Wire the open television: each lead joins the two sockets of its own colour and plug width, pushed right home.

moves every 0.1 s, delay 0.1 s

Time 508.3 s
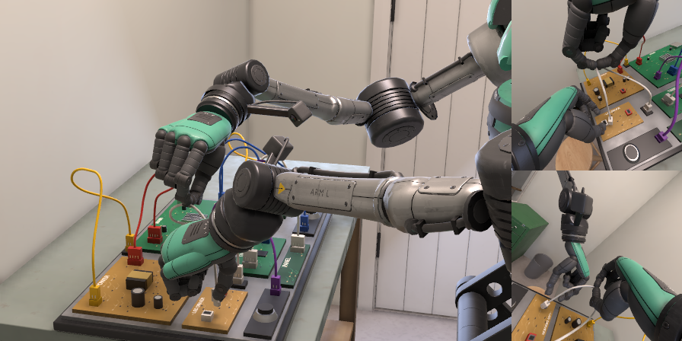C520 R479596461473587459477453415000t518538607i520551608m506544567r490541559l478541554e558588552 L487621455511593536596500471009t515471624i515436625m507457574r490460566l479461560e553554363

R491496487500490500500 L500500499500503500500
R492496487500489500500 L500500498500503500500
R493496489500491500500i500496497
R495497492500494500500m500500499r500501499l501500499e491487489 L500500499500502500500
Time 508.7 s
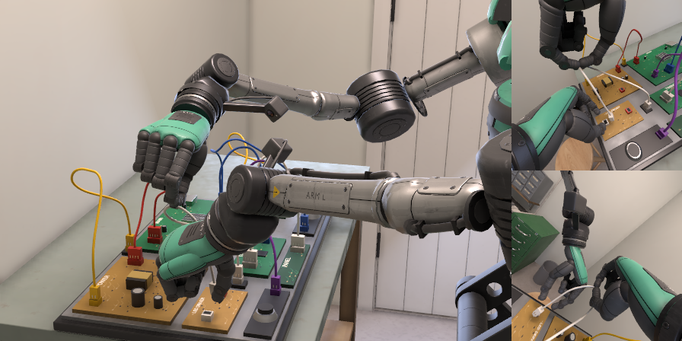C520 R475594456479587456490453412000t518538607i520551608m506544567r490541559l478541554e552583544 L487621454512593535595500467009t515471624i515436625m507457574r490460566l479461560e553554362

R498498496500497500500e494490496
R499499499i501496498l501500500
hold
Rm500500501r500499501
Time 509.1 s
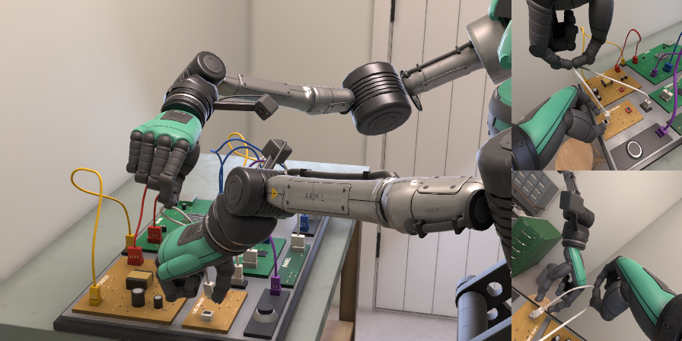C520 R475594455480587455492453412000t518538607i519550608m506544566r490542559l479541553e551580543 L487621454512593535594500466009t515471624i515436625m507457574r490460566l479461560e553554362

hold
hold
hold
hold
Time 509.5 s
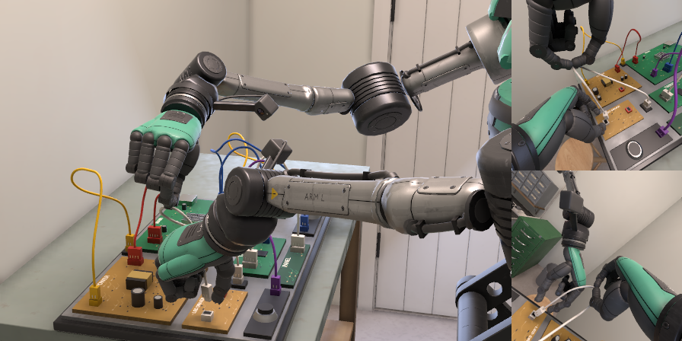C520 R475594455480587455492453412000t518538607i520550608m506544567r490541559l479541554e551580543 L487621454512593535594500466009t515471624i515436625m507457574r490460566l479461560e553554362

hold
hold
L499501504501504497500
L499501508502509495500
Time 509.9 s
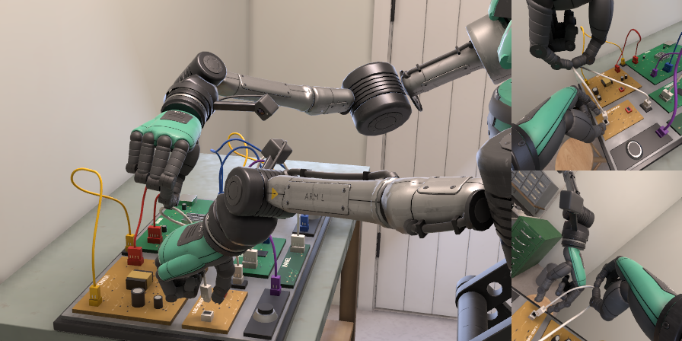C520 R475594455480587455492453412000t518538607i520550608m506544567r490541559l479541554e551580543 L487622455515592535593499464009t515471624i515436625m507457574r490460566l479461560e552554363

R500500500500499500500 L498501509502511495500
L498501509502511495500
hold
hold
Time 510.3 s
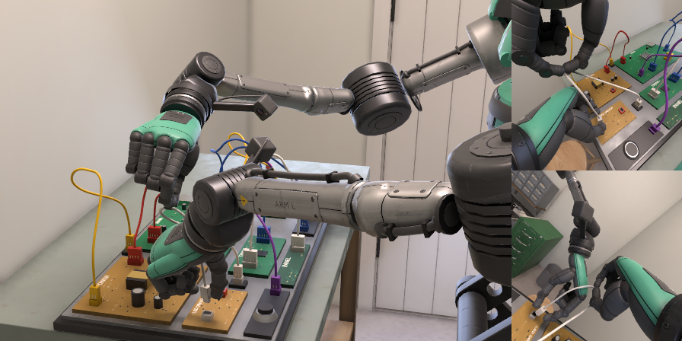C520 R475594455481587455493453412000t518538607i520550608m506544567r490541559l479541554e551580543 L487622458525590535587494452009t515471624i515436625m507457574r490460566l479461560e548556366

L501499500500500500500
hold
Lt500498500i500502500
Lt500496500i501504500
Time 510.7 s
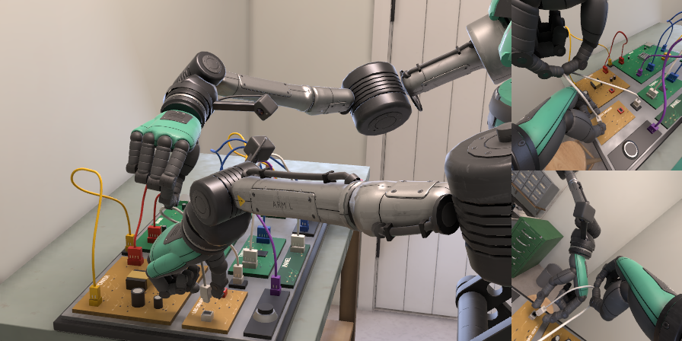C520 R475594455481587455493453412000t518538607i520550608m506544567r490541559l479541554e551580543 L487622458526590535587494452009t515470624i515436625m507457574r490460566l479461560e548556366

hold
Lt499496500i500505500
Lt500497500i500504500
Lt500497500i500504500
